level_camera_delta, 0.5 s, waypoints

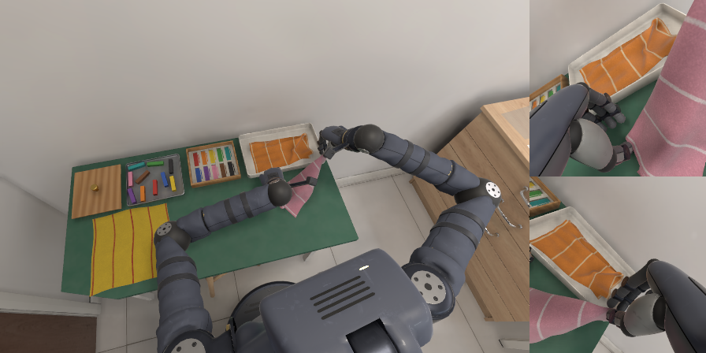R 223 755 500, 0 100 0, -45 0 89, 0, tips 15 39 124, 21 54 125, 4 55 125, -13 49 121, -27 51 109. L 80 871 426, 15 99 3, 24 -1 -97, 28, tips 15 -26 124, 21 -68 125, 4 -69 125, -13 -68 122, -28 -70 109. Base. Camera 924, 3 88 47, 100 -3 0

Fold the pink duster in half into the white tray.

R495475489504501502499t500501499i500500500m500500500r500501500l500501500 L496484497505504480504t500503500i500498500m500498500r500498500l500498500 B500500500
